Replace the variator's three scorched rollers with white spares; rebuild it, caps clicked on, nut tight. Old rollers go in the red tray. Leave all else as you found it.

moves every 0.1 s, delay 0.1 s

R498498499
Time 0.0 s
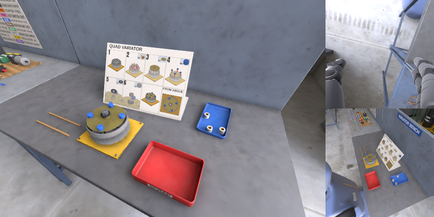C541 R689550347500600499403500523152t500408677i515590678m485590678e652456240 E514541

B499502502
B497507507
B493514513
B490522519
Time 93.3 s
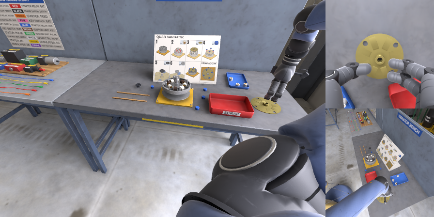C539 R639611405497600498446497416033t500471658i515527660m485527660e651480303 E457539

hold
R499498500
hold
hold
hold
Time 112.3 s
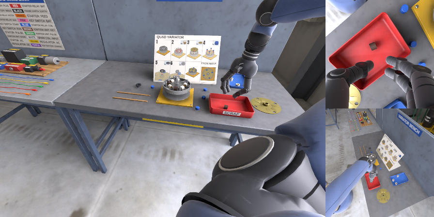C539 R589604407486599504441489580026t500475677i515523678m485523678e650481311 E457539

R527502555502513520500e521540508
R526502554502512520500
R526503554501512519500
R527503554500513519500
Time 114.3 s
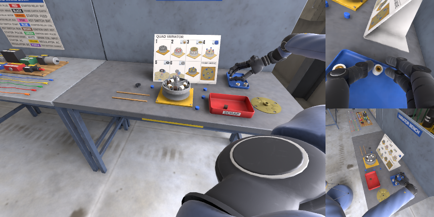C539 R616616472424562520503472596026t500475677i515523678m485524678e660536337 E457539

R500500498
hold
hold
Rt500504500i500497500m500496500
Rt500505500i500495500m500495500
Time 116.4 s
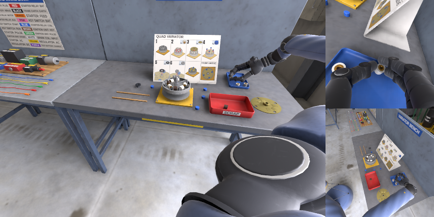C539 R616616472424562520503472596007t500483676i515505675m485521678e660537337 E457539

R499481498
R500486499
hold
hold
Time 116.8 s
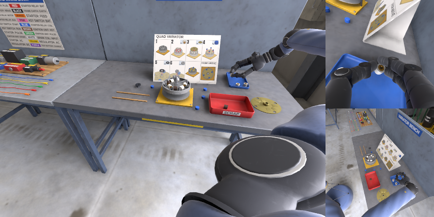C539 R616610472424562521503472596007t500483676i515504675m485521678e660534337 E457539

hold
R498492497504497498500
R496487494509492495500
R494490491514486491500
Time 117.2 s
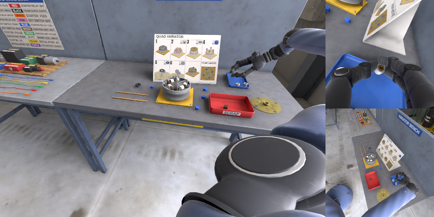C540 R616609471424562520501469595007t500483676i515504675m485521678e660533336 E457539

R492495489519481488500
R492498489521478487500e491470501
R491499488521476486500e488467503
R491498488521475486500
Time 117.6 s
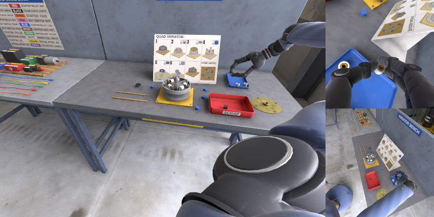C539 R613608467431570517465446576007t500483676i515504675m485521678e657517334 E457539

R491498488520474487500
R492498488519474487500
R491499488519474488500
R491499487518472488500
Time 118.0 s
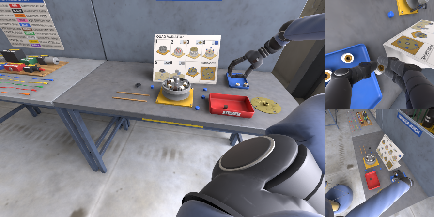C539 R610608463438577514433439542007t500483676i515504675m485521678e652506334 E457539

R491498488517472488500t500506498m500489496
R491498488516472489500
R491498488515471489500
R492498488515471489500
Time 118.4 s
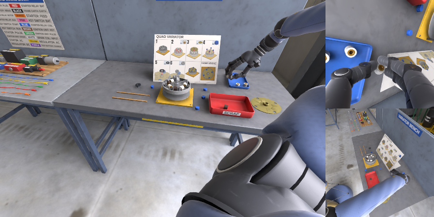C539 R606609457448585510415449487007t500483676i515504675m485521678e640487336 E457539

R491499487514470490500
R491498487513469490500e467473514
R491498488513469490500e464473515
R491498488512468491500e465476515
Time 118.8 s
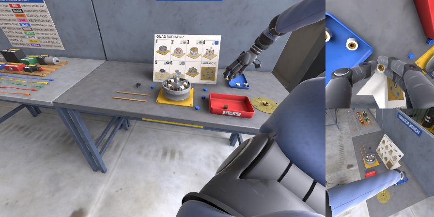C539 R603609452458590506426470440007t500483676i515504675m485521678e626473339 E457539

R492499488511468491500e465479515
R492499488509468491500
R492499487509467492500
R492499488508467492500
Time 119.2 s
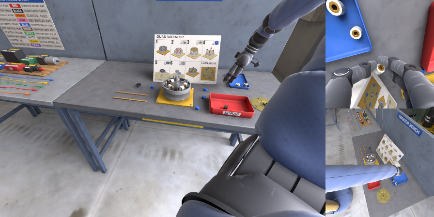C539 R600609448467594503457488410007t500483676i515504675m485521678e613464343 E457539

R492499487507467492500
R491499488506467493500
R491499488505467494500e471493511
R491499488504466494500e484497506
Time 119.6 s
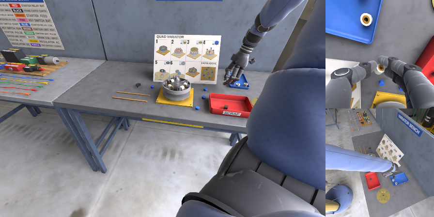C539 R597610443477597499506500400007t500483676i515504675m485521678e595456347 E457539

R492501488503467494500e494500504
R493507489502470495500e499505507
R494515492501476496500e504510511
R496517495501487497500e513515511
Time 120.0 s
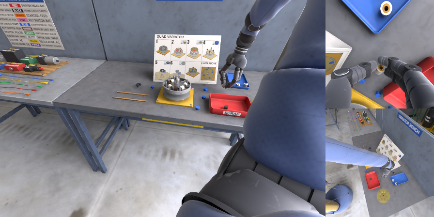C539 R594612438487599495553503415007t500483676i515504675m485521678e590454348 E457539

R499514498500496499500e520516507
R501508498500499500500e519515506
R502504499e514512505
R501501499e508509505
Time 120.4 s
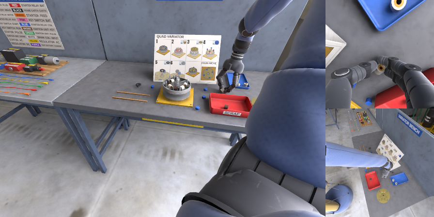C539 R593619437489599494563502423007t500483676i515504675m485520678e597459349 E457539

Re503507506
hold
hold
Rt500503499m500494498
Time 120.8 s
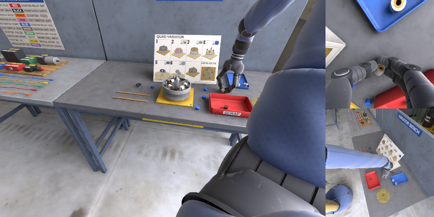C539 R593619437490599494563502422007t500483676i515504675m485520677e598459349 E457539

Rt500499500m500499500
Rt500498500i500502500m500501500
Rt500497500i500503500m500503500
Rt500497500i500505500m500504500
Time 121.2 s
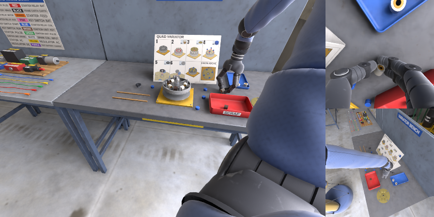C539 R593619437490599494563502422009t500481676i515504675m485521678e598459349 E457539

Rt500494500i500512501m500506500
Rt500496500i500515502m500504500
Rt500497500i500513502m500501500
Ri500508502m500497500
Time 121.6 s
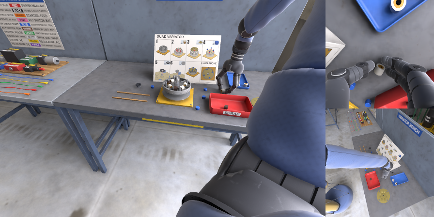C539 R593619437490599494563502422022t500476676i515515676m485526678e598459349 E457539

Ri500505501m500497500
R499497499501500497500i500504501e500504504
R499496498502500493500i500505501e499501502
R498494497504499490500i500503501e497499501
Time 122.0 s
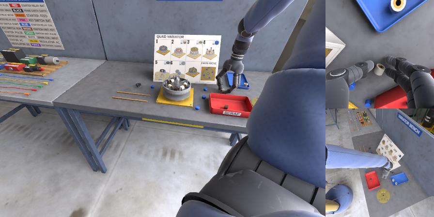C539 R593619437491599494563501422026t500475676i515523677m485524678e598459349 E457539

R497492496505499488500i500501500e493497502
R498492497505500486500i500499500e490497504
R497492497504500485500e489499506
R498494497504500487500e493503507
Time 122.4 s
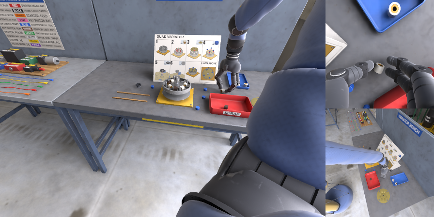C539 R593617437508600501563496423027t500475676i515525678m485524678e595456348 E457539

R498495497503500489500e498505507
R499495498502500492500e501506508
hold
hold
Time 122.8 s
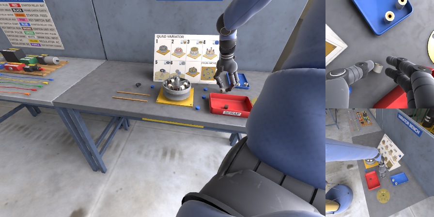C539 R593614436524597506562489423027t500475676i515524678m485524678e594456348 E457539

hold
hold
R498504498e512513507
R496510498e522520510
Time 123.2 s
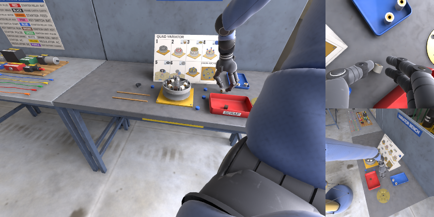C539 R593615436525597506562489423027t500475676i515524678m485524678e596458349 E457539

R497508498e516516509
hold
hold
hold
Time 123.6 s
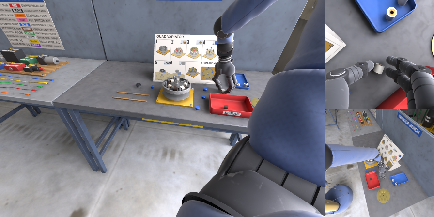C540 R592618436525597506562489423027t500475676i515524678m485524678e599461350 E457539

hold
hold
R501499500
R501499500
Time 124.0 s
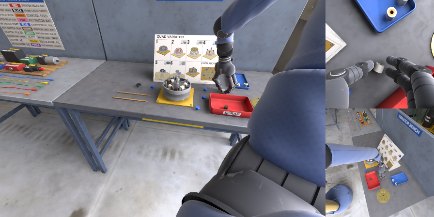C539 R592618436525597506562489423027t500475676i515524678m485524678e599461350 E457539

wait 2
Rt500503500i500497500m500497500
Rt500504500i500496500m500496500
Rt500504500i500496500
Rt500504500i500496500m500496500
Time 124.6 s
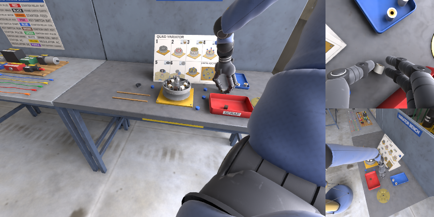C539 R592618436525597506562489423022t500477676i515522678m485522678e599461351 E457539

Rt500504500i500496500m500496500
Rt500504500i500496500m500496500
Rt500499500i500496500m500501500
Ri500496500
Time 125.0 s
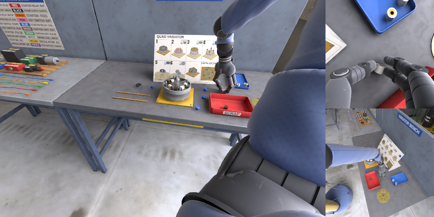C539 R592618436525597506562489423015t500481677i515517678m485519678e599461351 E457539

Ri500496500
Ri500496500
Ri500496500
Ri500496500
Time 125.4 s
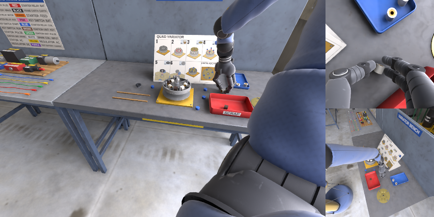C539 R592618436525597506562489423015t500479676i515513678m485520678e599461351 E457539

Ri500496500
Ri500501500
Rt500505499i500498499m500496499
Rt500503500i500497500m500497500
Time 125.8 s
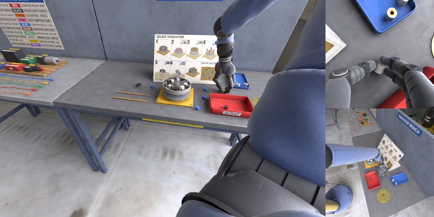C539 R592618436525597506562489423013t500479676i515510678m485520678e599461351 E457539

Rt500504500m500495500
Rt500502499i500499499m500497499
Rt500506497i500497498m500494498
Rt500510495i500495497m500491496
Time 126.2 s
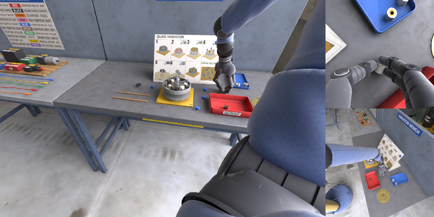C539 R592618436525597506562489423009t500481676i515507677m485519678e599461351 E457539

R500497499
R500493499t500509497i500496498m500490496e506505501
R500488498m500489496e511506498
R500485498e516508496
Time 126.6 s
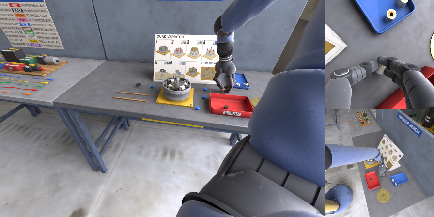C539 R592616436525597506562489423004t500484675i515502675m485520678e600461350 E457539

R500485498i500499500e519510497
R500490499e512509501
hold
hold
